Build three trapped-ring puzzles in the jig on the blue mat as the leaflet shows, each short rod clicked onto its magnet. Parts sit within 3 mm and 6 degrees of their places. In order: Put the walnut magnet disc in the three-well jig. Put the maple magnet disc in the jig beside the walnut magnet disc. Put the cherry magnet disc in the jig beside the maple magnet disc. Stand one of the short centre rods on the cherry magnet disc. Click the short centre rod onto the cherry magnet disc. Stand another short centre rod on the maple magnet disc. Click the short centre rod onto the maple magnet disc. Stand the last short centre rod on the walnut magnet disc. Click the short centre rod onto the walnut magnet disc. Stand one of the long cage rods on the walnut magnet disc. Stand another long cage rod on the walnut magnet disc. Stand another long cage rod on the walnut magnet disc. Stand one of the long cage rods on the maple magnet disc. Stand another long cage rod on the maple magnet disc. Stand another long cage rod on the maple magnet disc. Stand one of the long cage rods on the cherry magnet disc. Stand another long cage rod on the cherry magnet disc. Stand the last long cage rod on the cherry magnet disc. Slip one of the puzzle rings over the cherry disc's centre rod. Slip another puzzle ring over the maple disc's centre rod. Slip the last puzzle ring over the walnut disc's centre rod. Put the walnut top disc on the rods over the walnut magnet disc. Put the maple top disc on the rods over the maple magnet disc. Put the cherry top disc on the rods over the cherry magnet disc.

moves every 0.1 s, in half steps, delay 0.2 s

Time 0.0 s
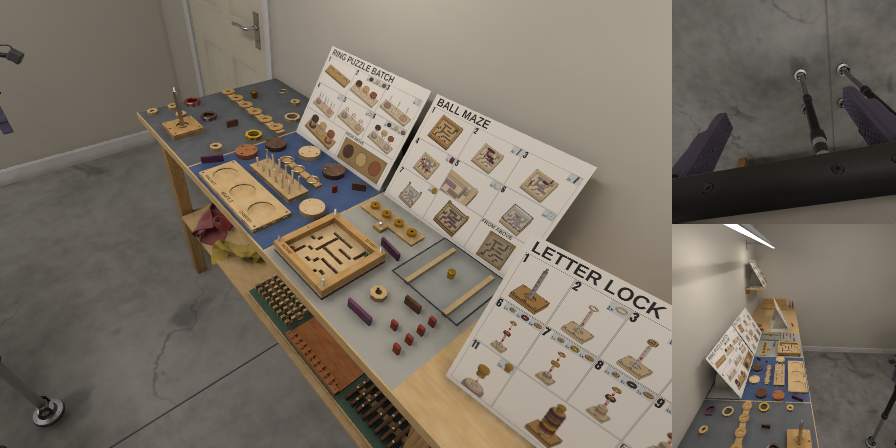C541 R307621469500600500565500424110e224589442

hold
B503499500
B510495500
B519491499
B529486498
B538482498
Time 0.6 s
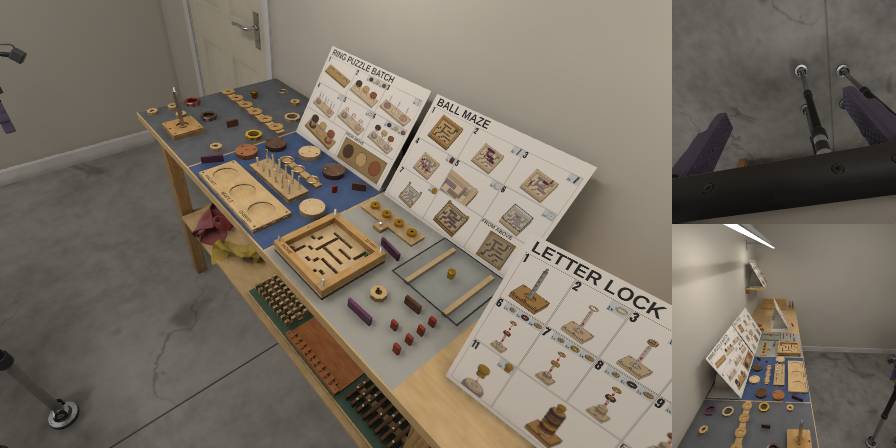C541 R309621470500600500565500424110e226589443

B545478498
B551476497
B556474497
B559472497
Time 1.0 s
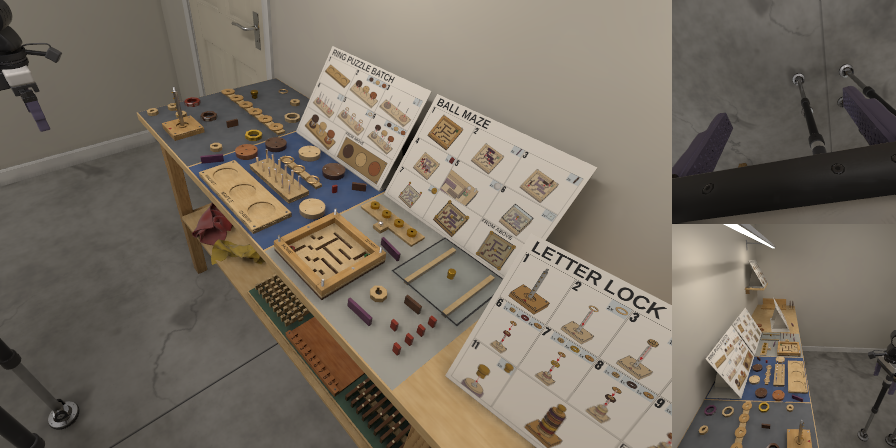C541 R329621474500600500564500423110e242589447

B561471497
B561470497
B560471497
B556473497
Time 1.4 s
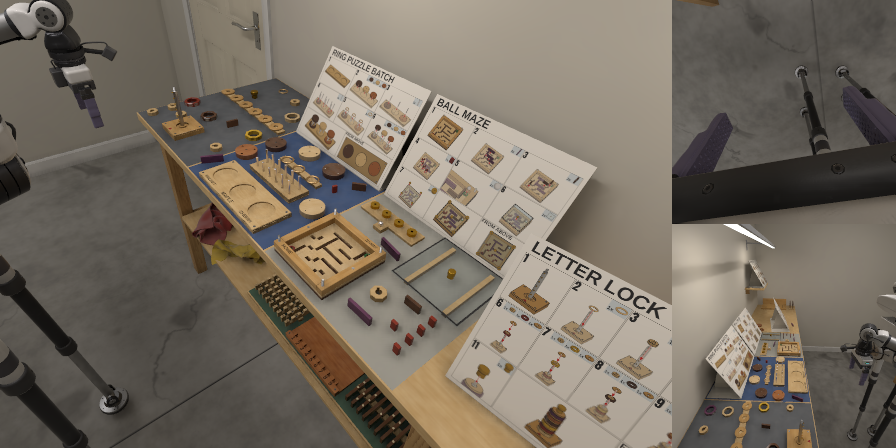C541 R357621481500600500564500423110e270589455

B552476497
B546478498
B539481498
B530485498
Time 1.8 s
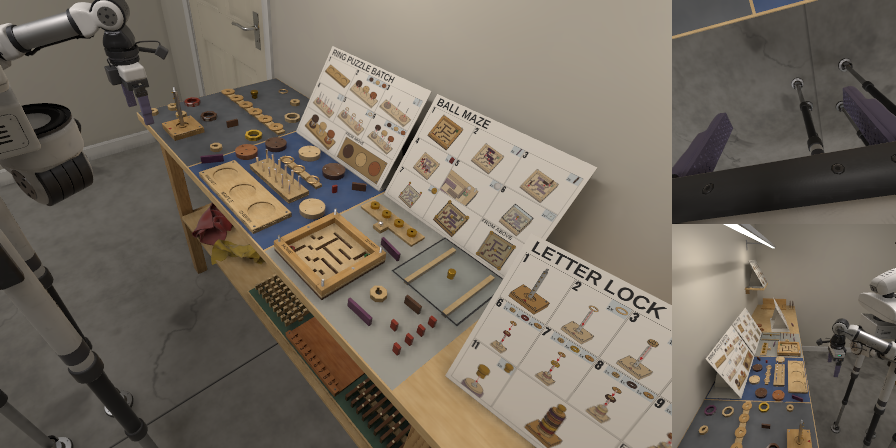C541 R384621487500600500563500422110e297589461

B521490499
B512495500
hold
hold
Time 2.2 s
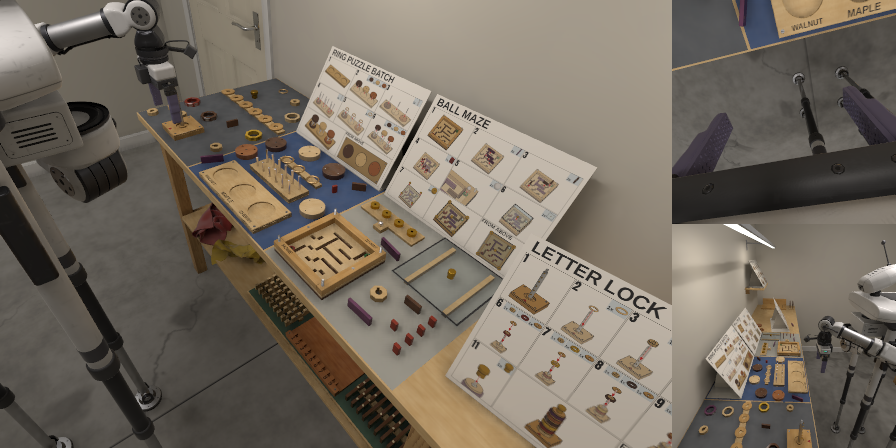C541 R397621490500600500563500422110e313589465

hold
hold
hold
hold
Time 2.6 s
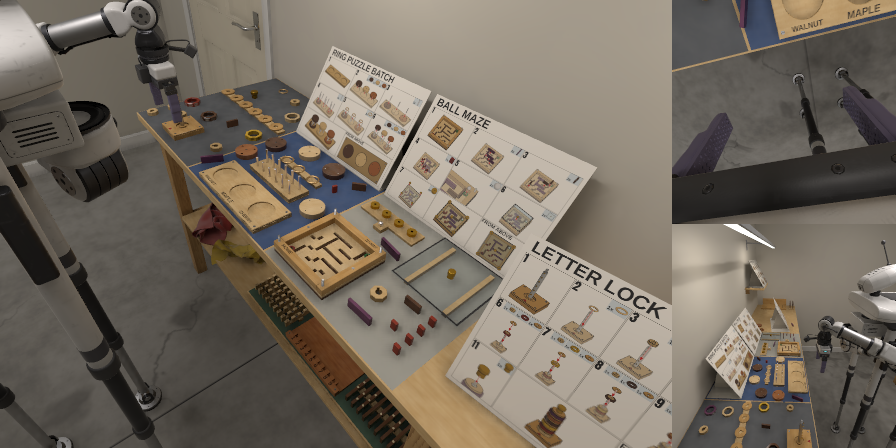C541 R397621490500600500563500422110e314589465

hold
R512506512500492500482
R527514525500484500500
R543522535500474500500
R554526543500468500500
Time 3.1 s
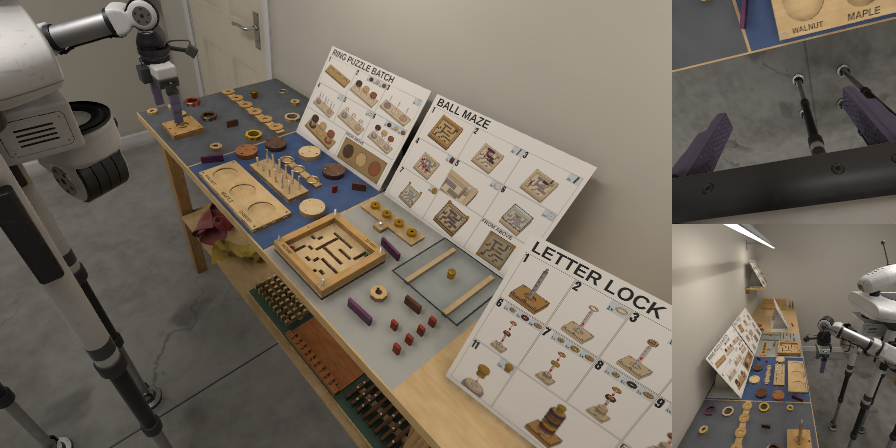C541 R398622491500600500564500423110e314589466

R559528549500466500500
R560530551500464500500e551478542
R560532551502462499500
R562530550502462499500
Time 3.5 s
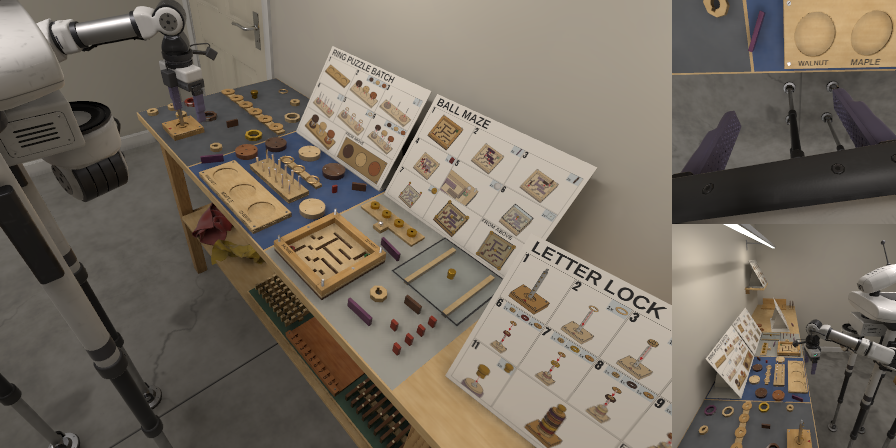C541 R409627499500600500579500439092e323586475

R562530550502464499500
R561532553502464499500
R561530553500464500500
R562530550500464500500
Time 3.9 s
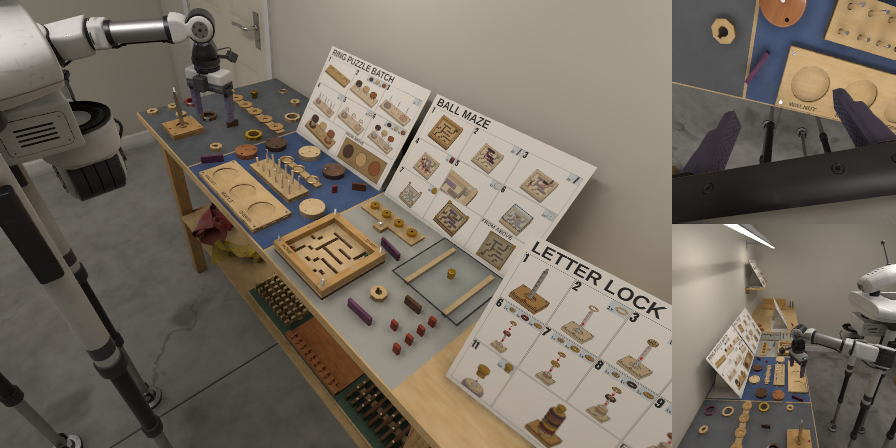C541 R422634510500600500593500463092e336583484

R562530550502462499500
R560530551502462499500
R561530553502464499500
R563532552502464499500
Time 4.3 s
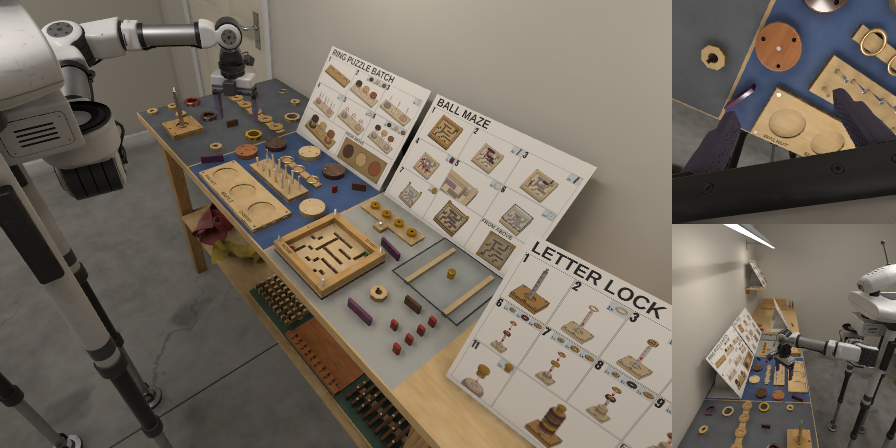C541 R435641521499600500599501490092e349584492

R562532550500464500500
R558536548500464500500
R545550538502472499500
R530560526502482499500
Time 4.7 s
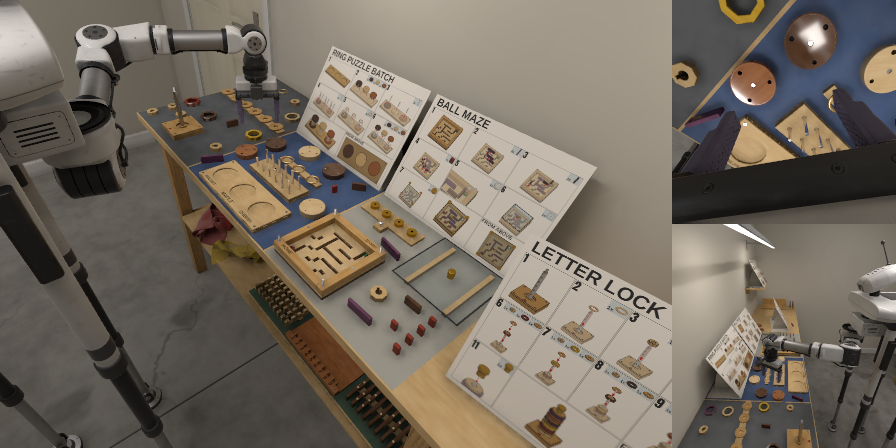C541 R450648533499600499598501520092e368588500

R515552513
R505534502
R500518500
hold
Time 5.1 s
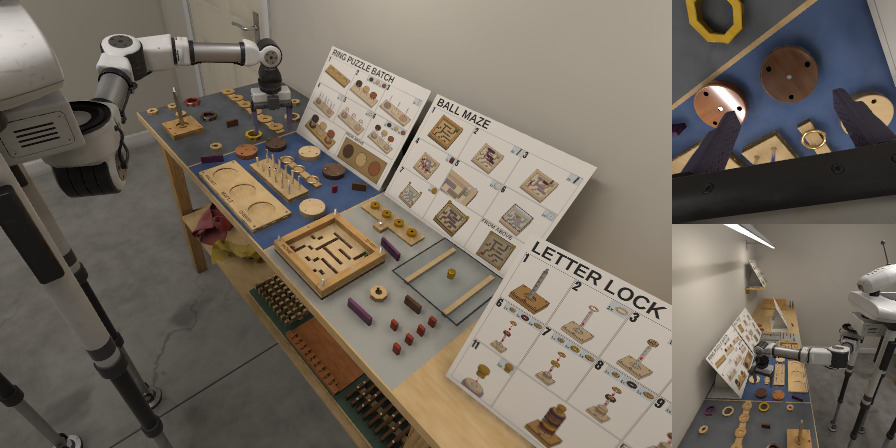C541 R456658538499600500595501531092e373593502

hold
hold
R502514508499498498488
R504532518
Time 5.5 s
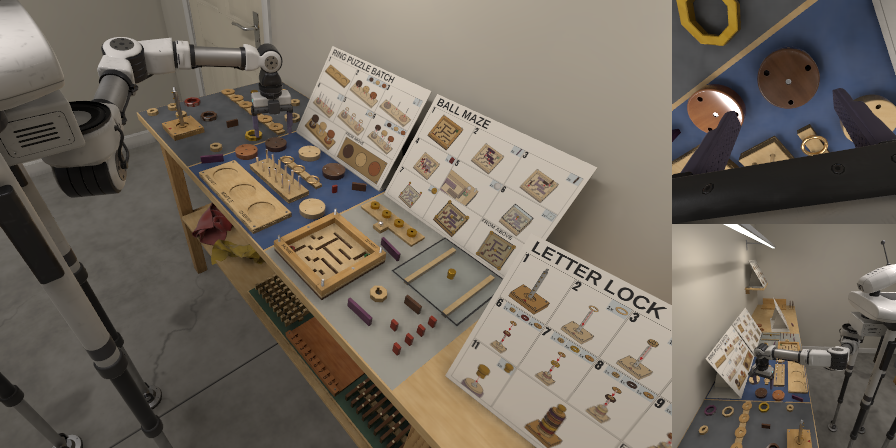C541 R456660538500600500595500531092e373594502

R504542518
R502540514
R502534508
R501528502
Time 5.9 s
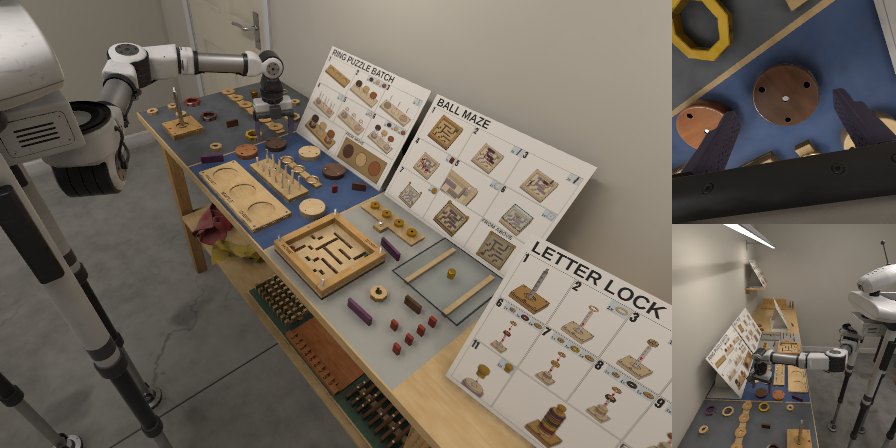C541 R457667541500600499595500532086e374598503

R500516500
R500506500
hold
R500500500500500500478
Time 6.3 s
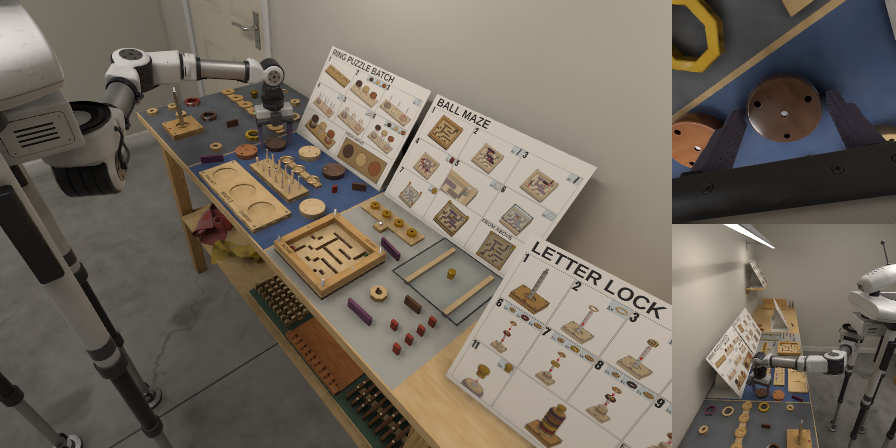C541 R457672542500600500595500532080e375601503

hold
hold
hold
hold
hold
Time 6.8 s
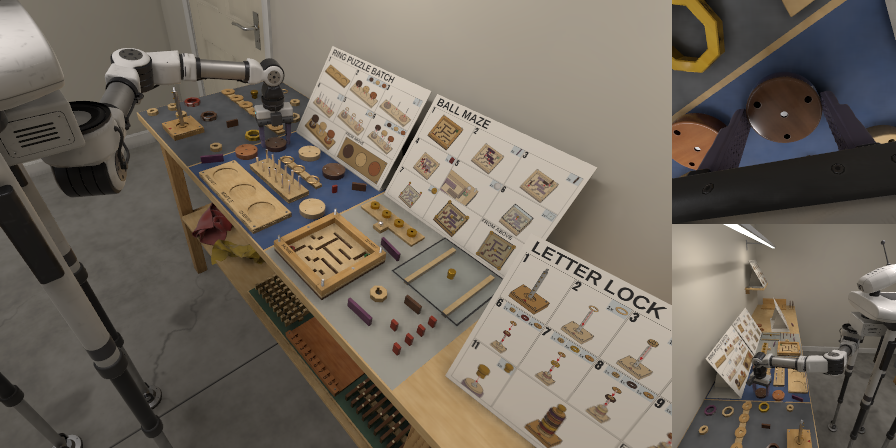C541 R457672542500600500595500532069e375601503

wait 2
R500476500
R499450498
R496424495500504500500
R493412490500508500500
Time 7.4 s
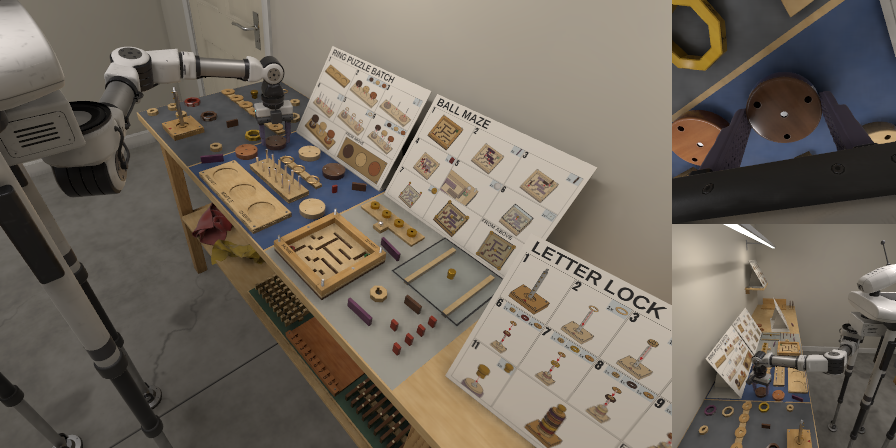C541 R457669542500600500595500532068e375600503

R484414476500516500500
R475428461500526500500
R467454449500532500500e454468482
R466480447498536501500e454476482
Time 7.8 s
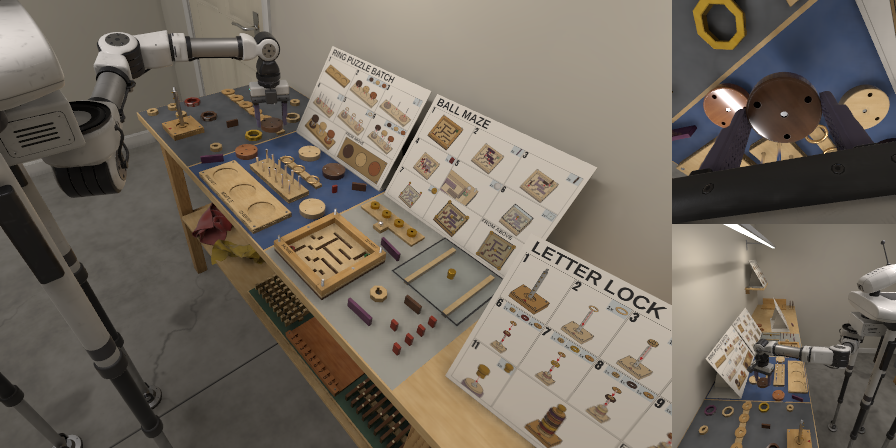C541 R454651538501600500597499523068e372591501

R465496446498536501500e453490485
R465500446500536500500
R465500446500536500500
R466500447498536501500
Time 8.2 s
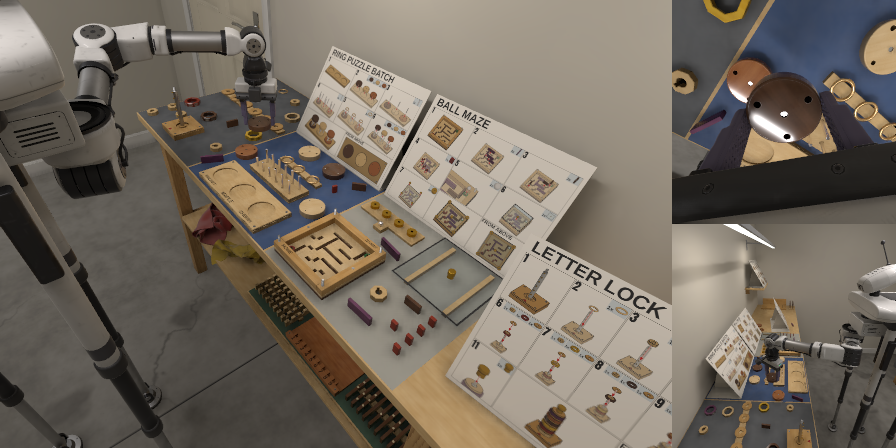C541 R447647526500600500600500497068e361586497

R466500447498536501500
R465500446500536500500
R465500446500536500500
R465500446498536501500
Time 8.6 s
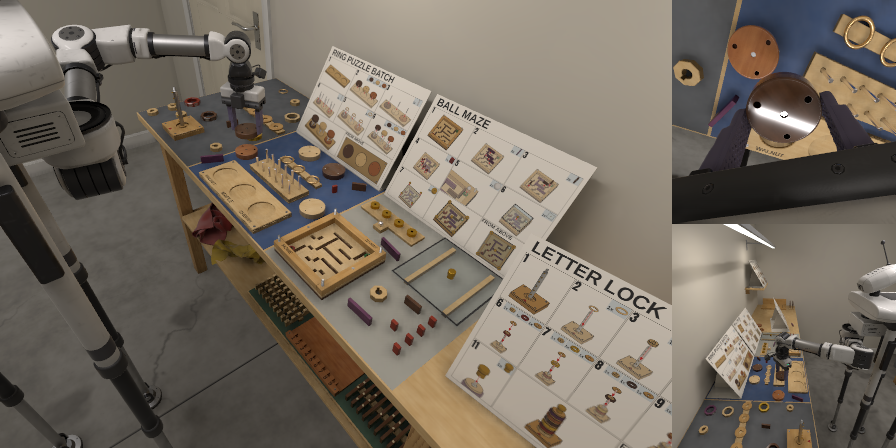C541 R439647515500600500595500470068e351586494

R465500446498536501500
R466504447500536500500
R467520449500534500500
R471540454498530501500
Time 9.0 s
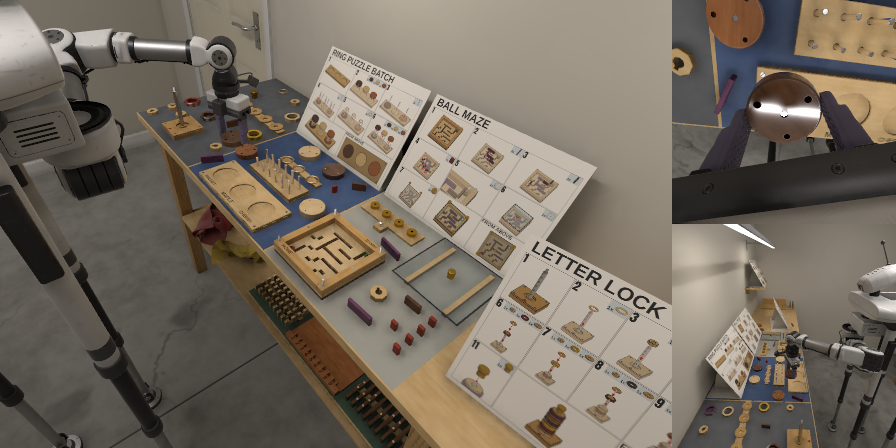C541 R431647503500600500584500445068e342587490

R480558467498520501500
R490564485500510500500
R497550495500504500500
R499528498
